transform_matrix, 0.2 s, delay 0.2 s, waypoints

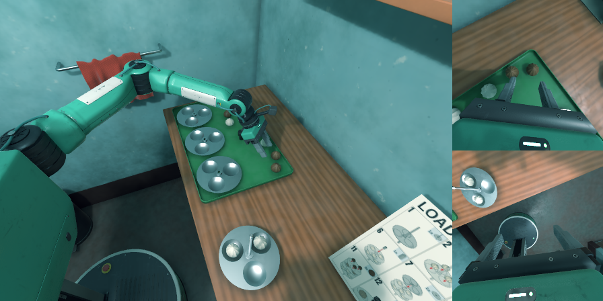R 451 -218 302, 0 0 -100, 0 -100 0, 110. L 728 337 88, 43 -30 -85, -57 -82 1, 50. Base. Camera 517 -195 706, 7 66 -74, 99 -16 -4
right matrix: 1.000 0.000 -0.002 0.451 0.000 -1.000 0.000 -0.218 -0.002 0.000 -1.000 0.302; gripper: 0.110
left matrix: 0.703 -0.567 0.429 0.728 -0.480 -0.823 -0.302 0.337 0.525 0.006 -0.851 0.088; gripper: 0.050
base: 0.000 0.000 0.000

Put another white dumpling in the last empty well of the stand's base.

right matrix: 1.000 0.000 -0.001 0.451 0.000 -1.000 0.000 -0.218 -0.001 0.000 -1.000 0.302
left matrix: 0.814 -0.296 0.500 0.754 -0.249 -0.955 -0.161 0.412 0.525 0.006 -0.851 0.087
